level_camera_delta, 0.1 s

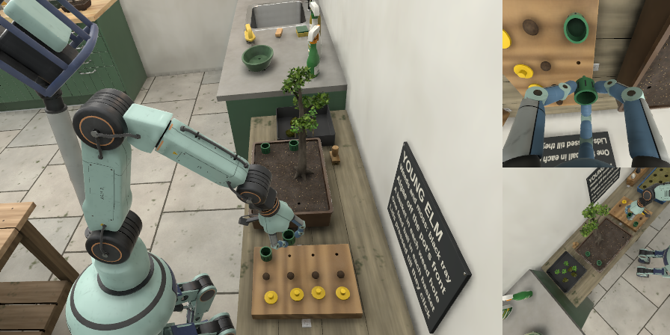R 10 787 551, 28 96 8, 50 -22 84, 31, tips 0 -25 146, 20 11 146, -20 12 146. Base. Camera 911, -8 68 73, 99 12 0

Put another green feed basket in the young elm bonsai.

R511478533500500500485t500512495i486491493m514491494 B500500500
